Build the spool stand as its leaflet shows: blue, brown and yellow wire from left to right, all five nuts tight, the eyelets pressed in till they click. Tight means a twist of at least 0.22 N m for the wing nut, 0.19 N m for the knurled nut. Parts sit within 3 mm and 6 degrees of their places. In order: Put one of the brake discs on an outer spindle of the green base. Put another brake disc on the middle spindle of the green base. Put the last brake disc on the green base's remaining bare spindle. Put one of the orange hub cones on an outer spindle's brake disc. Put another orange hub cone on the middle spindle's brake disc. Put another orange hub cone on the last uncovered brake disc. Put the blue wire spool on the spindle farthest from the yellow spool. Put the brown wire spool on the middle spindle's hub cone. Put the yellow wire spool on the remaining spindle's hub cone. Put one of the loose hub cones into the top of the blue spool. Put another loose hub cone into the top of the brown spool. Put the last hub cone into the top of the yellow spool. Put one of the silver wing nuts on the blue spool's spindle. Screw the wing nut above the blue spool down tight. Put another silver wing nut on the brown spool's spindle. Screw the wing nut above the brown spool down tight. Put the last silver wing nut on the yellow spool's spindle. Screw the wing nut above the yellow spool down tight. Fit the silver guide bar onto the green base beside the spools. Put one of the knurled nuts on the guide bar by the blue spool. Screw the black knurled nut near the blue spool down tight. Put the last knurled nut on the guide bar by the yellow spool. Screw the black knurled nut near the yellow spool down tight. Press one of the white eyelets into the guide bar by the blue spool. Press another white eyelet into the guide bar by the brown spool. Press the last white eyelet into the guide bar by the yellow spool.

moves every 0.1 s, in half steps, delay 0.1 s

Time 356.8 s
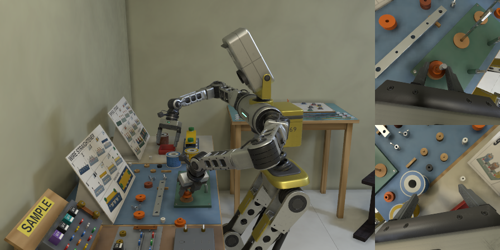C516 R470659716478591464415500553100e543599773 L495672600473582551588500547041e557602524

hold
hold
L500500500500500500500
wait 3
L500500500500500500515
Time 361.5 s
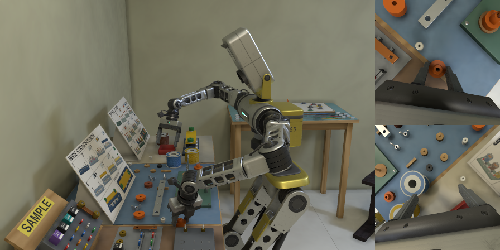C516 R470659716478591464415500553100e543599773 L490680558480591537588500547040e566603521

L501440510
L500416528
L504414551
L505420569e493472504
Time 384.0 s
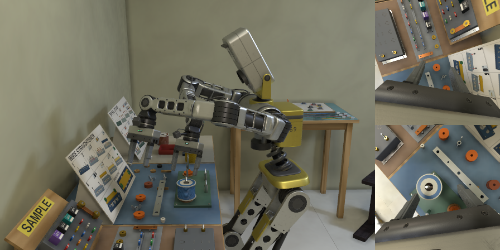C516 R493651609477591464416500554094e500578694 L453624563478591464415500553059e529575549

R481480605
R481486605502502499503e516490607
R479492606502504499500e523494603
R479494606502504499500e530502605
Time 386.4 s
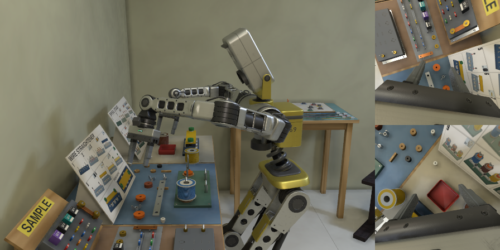C516 R466651746473591467423500564100e552601776 L453624563478591464415500553059e529576550

R481516605500504500500
R479516603e474486491
R480518600501502502500e464484488
R480520592501504502500e459488488
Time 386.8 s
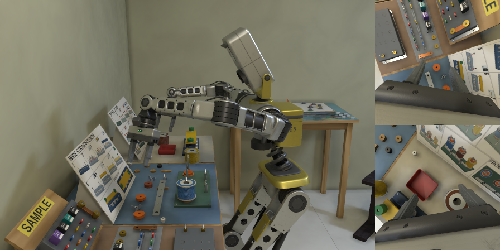C516 R462654769473590467424501566100e549600775 L453624563478591464415500553059e529575550

R487524566e465500490
R493524535
R497516515
hold
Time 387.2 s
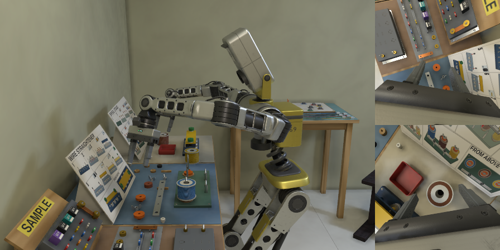C516 R460658780472590468425501567100e542599773 L453624563478591464415500553059e529575549

hold
hold
R499516498
R500530497
R499536498
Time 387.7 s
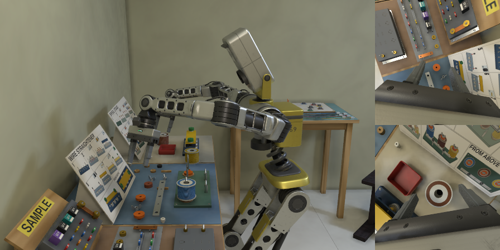C516 R459660781472591468426500567100e541599773 L453624563478591464415500553059e529575550

R500534500
R500530500
R502524499
R500512500
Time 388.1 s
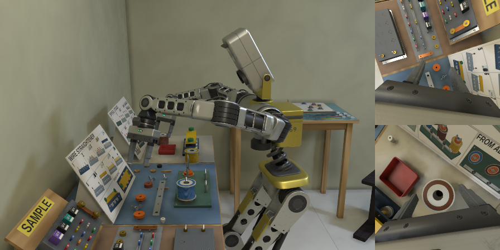C516 R459668781472591468426501567100e540601772 L453624563478591464415500553059e529575550

R500504500
hold
R500500500500500500465
hold
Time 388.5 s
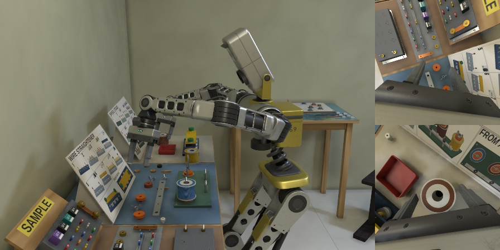C516 R459669781472591468426500567100e540601772 L453624563478591464415500553059e529575550

hold
hold
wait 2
R501470494500498500500
R504442483500496500500
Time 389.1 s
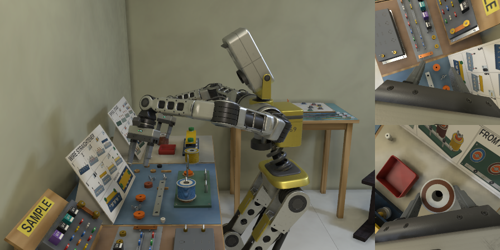C516 R459669781472591468426500567076e540601772 L453624563478591464415500553059e529575550

R510428455501494502500
R518430428500492500500
R521440410500490500500
R524450401500488500500
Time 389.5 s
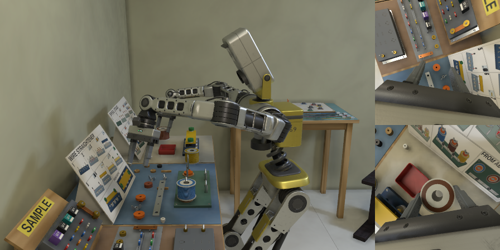C516 R462656772473591468423500564076e547600775 L453624563478591464415500553059e529575550

R526460397500488500500
R525466396497490500500
R525470393497490500500
R527474392500490500500
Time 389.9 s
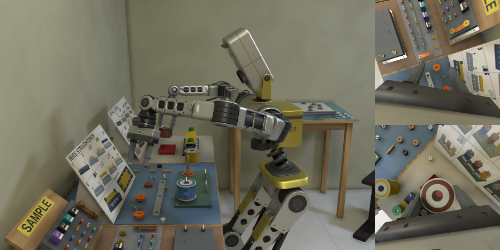C516 R467647750476591466418500557076e552601776 L453624563478591464415500553059e529575550

R527476392500490500500
R527478392499488498500
R527480392497488500500e474480491
R525482390497490500500e470476489
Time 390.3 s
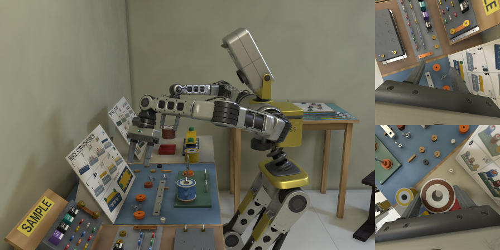C516 R473642727479591464414500551076e550600776 L453624563478591464415500553059e529575550

R527482392500490500500e462470485
R527484392500490500500e454466479
R527486392498490501500
R527488392497488500500
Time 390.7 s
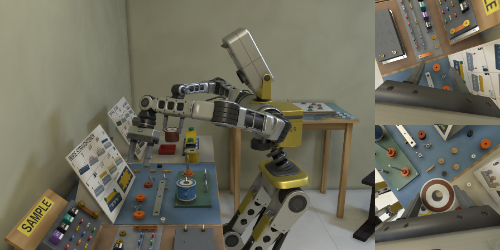C516 R478639703481591463410500544076e542593772 L453624563478591464415500553059e529575550

R527488392499488498500
R525488390500490500500
R525490390500490500500e433458441
R525490390500490500500e434454430
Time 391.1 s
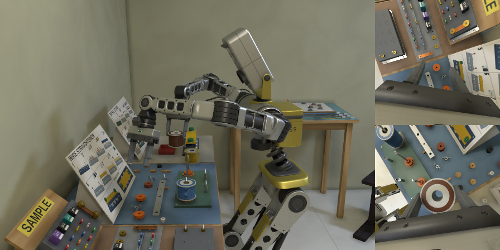C516 R484637679485591461407500537076e528585764 L453624563478591464415500553059e529575550

R524490391498490501500e439458424
R525492390498490501500e442464418
R525496390497490500500e446470410
R524498391498488501500e452472405
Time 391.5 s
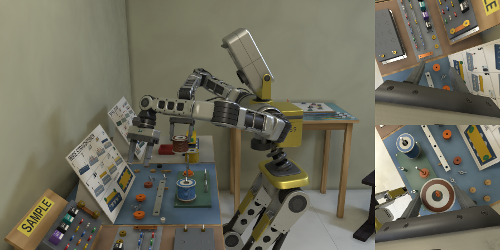C516 R490635656487591460405500530076e514576747 L453624563478591464415500553059e529575550

R523500397498490501500
R523504405500492500500
R516512432500494500500
R508516462498496501500
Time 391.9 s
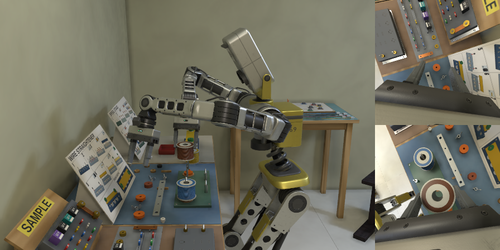C516 R496636634491591460403500523076e505572726 L453624563478591464415500553059e529575550

R500512487497498500500
R499504498
hold
hold
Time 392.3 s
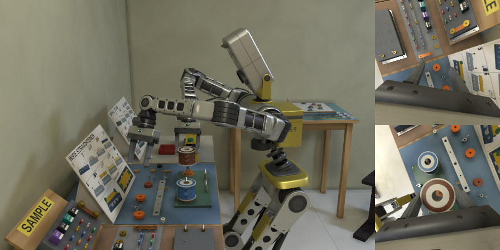C516 R497639628492591459402500521076e503573721 L453624563478591464415500553059e529575550

R500512500
R500530500
R500552500
R500564500e488520486
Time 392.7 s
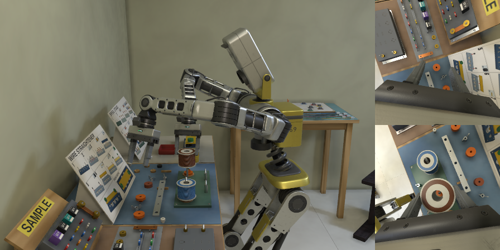C516 R497642628491591459402500521076e503574721 L453624563478591464415500553059e529575550

R500568500
R501564502
R501548502
R500530500
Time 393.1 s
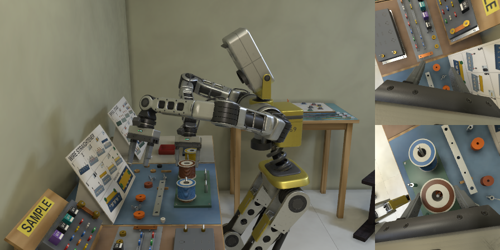C516 R497656628492591459402500521076e500579718 L453624563478591464415500553059e529575550

R500522500
R500518500
R500510500
hold
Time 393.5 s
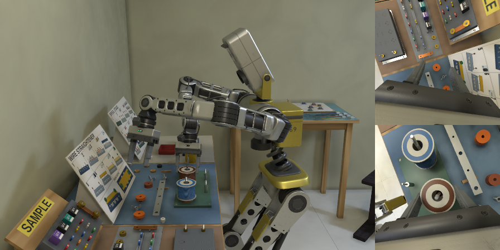C516 R497662628491591459402500521076e498583717 L453624563478591464415500553059e529575550

hold
R501498502500500500518
hold
R500500500
